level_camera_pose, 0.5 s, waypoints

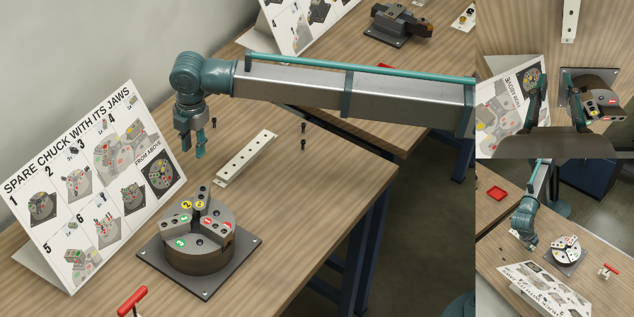R -112 1243 1240, 0 100 0, 83 -1 -55, 28. Base. Camera 1390, 0 72 70, 100 1 0
R472811560500600500583499445028 B500500500

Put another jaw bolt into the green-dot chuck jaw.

R465827607500600500580500440028
